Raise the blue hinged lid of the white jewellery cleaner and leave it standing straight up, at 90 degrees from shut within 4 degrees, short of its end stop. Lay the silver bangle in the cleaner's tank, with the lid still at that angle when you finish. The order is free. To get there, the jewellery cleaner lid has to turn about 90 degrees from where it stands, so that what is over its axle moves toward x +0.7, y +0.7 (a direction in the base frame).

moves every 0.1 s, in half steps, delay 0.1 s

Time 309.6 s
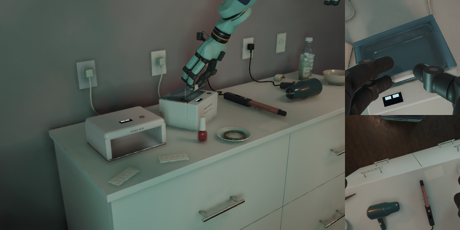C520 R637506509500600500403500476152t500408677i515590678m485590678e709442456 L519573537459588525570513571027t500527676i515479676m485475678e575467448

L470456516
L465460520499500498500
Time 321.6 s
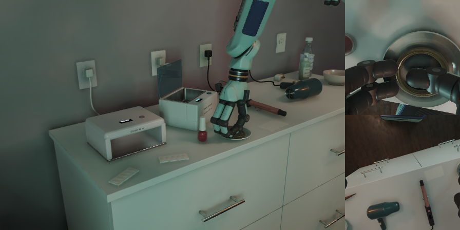C520 R637506508500600500403500476152t500408677i515590678m485590678e709442456 L545607498487599489574517565009t500516658i515485660m485484660e568472449

hold
Lm500499502
L500504497i500498502
L500496497500500497500e490496490
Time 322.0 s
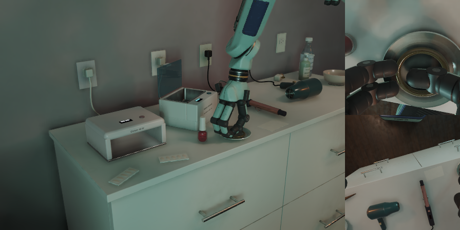C520 R637506508500600500403500476152t500408677i515590678m485590678e709442456 L544607498487599489574517565009t500517658i515485660m485485660e568472449

L498492497502500496500e485494486
L492494496503500498500e485496486
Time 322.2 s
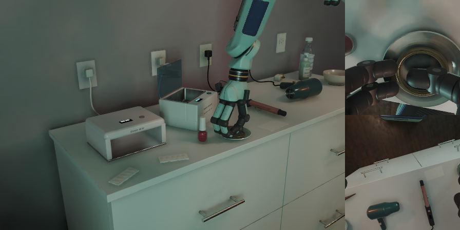C520 R637506509500600500403500476152t500408677i515590678m485590678e709442456 L545607498488599489574516565010t500517658i515484661m485484661e568472448

L494500499503500498500i500501499m500501499e489500491
L497508500
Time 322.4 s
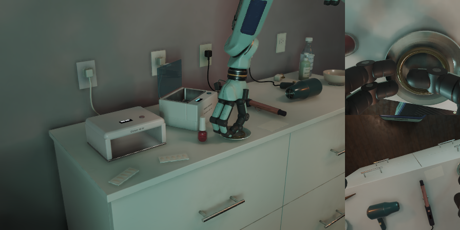C520 R637506509500600500403500476152t500408677i515590678m485590678e709442456 L544606498489599490574515565011t500517658i515484662m485483662e566472447

L498510501
L501506502m500501499
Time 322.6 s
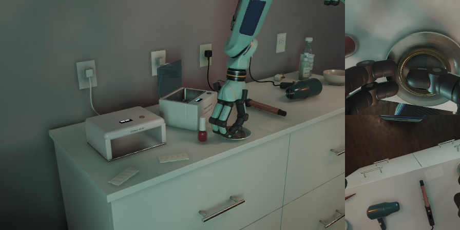C520 R637506509500600500403500476152t500408677i515590678m485590678e709442456 L544607498490599491574514565010t500517658i515484661m485484661e565472446

L504506502
L505506504
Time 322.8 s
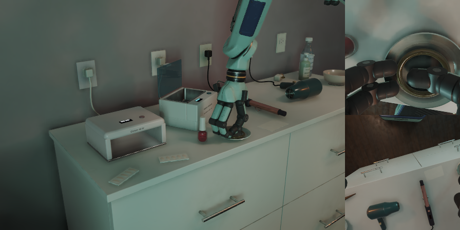C520 R637506509500600500403500476152t500408677i515590678m485590678e709442456 L544608498490599491574514565010t500517658i515485660m485485660e565472447

hold
hold
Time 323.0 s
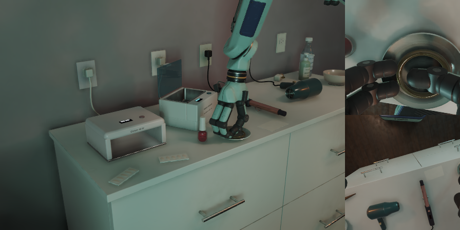C520 R637506509500600500403500476152t500408677i515590678m485590678e709442456 L544608498489599491574514565010t500517658i515485660m485485660e566473447

L500502500
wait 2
Lm500499500
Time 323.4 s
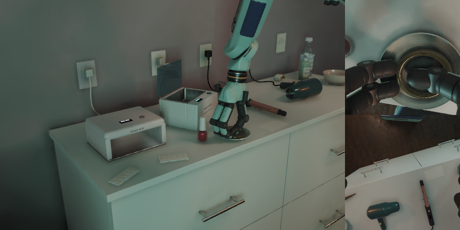C520 R637506509500600500403500476152t500408677i515590678m485590678e709442456 L544608498489599491574514565010t500517658i515485660m485485660e566473447

Lt500497500i500503500m500503500
Lt500495500i500505500m500505500
Li500505500
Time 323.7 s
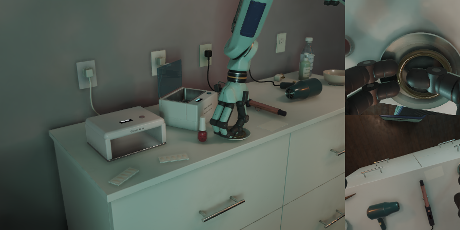C520 R637506509500600500403500476152t500408677i515590678m485590678e709442456 L544608498489599491574514565007t500516658i515486660m485486660e566473448

Lt500496500i500505500m500501500
Lt500501500i500501500
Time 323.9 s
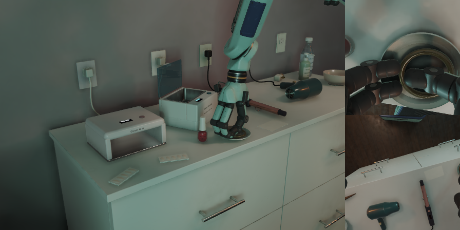C520 R637506509500600500403500476152t500408677i515590678m485590678e709442456 L544608498489599491574514565002t500513659i515489660m485489660e566473447

Lt500497497i500503498m500503498
Lt500492495i500506496m500507497
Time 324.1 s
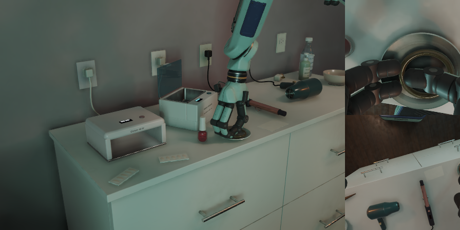C520 R637506509500600500403500476152t500408677i515590678m485590678e709442456 L544608498489599491574514565002t500513659i515489661m485488660e566473447

Lt500489493i500509494m500509495
Lm500508496
Lt500489493i500510494m500509496
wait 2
L500498500
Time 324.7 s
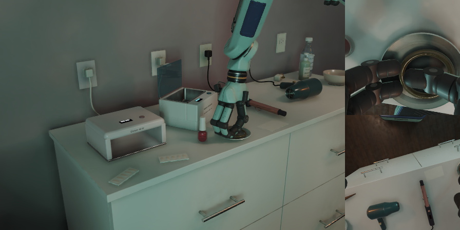C520 R637506509500600500403500476152t500408677i515590678m485590678e709442456 L544608498490599491574514565001t500513658i515489660m485489659e566473447

L500494500
L500484500
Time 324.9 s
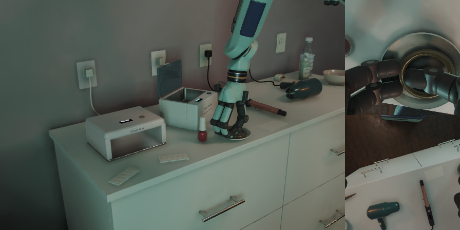C520 R637506509500600500403500476152t500408677i515590678m485590678e709442456 L544608498490599491574514565001t500513658i515490660m485490659e566473447

L500476500
L500470500
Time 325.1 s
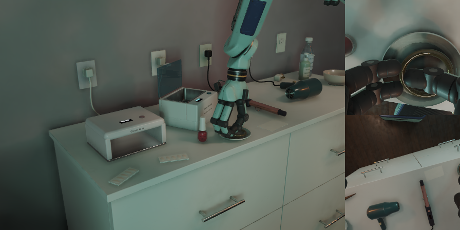C520 R637506509500600500403500476152t500408677i515590678m485590678e709442456 L544606498490599491574514565001t500513659i515490660m485490659e566472447

L500464500
L500464500
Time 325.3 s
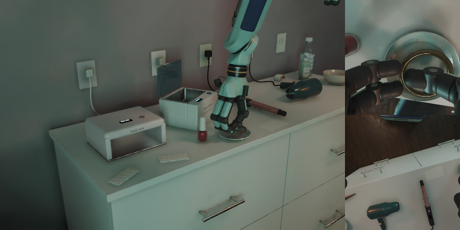C520 R637506509500600500403500476152t500408677i515590678m485590678e709442456 L544604498490599491574514565001t500513659i515490660m485490659e566470445

L501468502
L502478499
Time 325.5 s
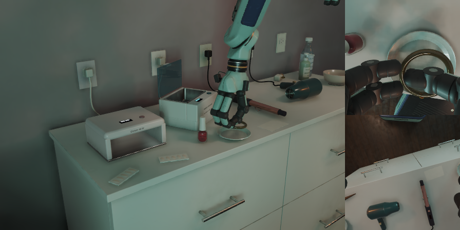C520 R637506509500600500403500476152t500408677i515590678m485590678e708442456 L544599498489599491574514565001t500513659i515490660m485490659e567468444

hold
hold
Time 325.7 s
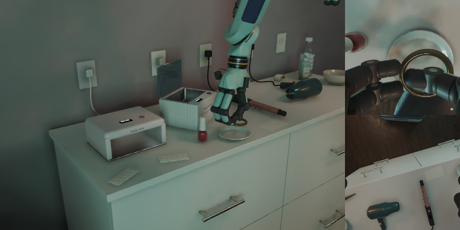C520 R637506509500600500403500476152t500408677i515590678m485590678e708442456 L544597498490599491574514565001t500513659i515490660m485490659e567467443

hold
L498490504
L495478506501498502500
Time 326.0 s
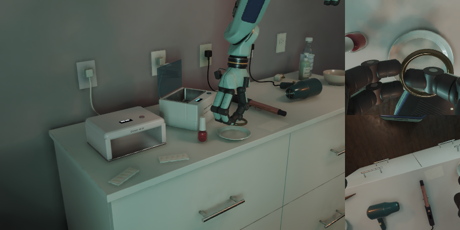C520 R637506509500600500403500476152t500408677i515590678m485590678e709442456 L544597498490599491574514565001t500513659i515490660m485490659e567466443

L494464509503496500500
L493458510504496502500
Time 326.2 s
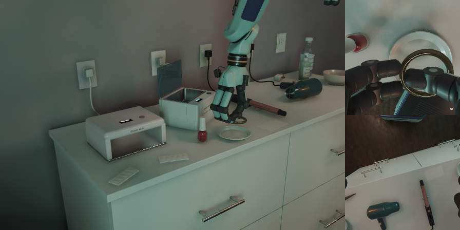C520 R637506509500600500403500476152t500408677i515590678m485590678e709442456 L544596499489599491574514565001t500513659i515490660m485490659e568466442

L491450511505496504500
L488442514506494505500
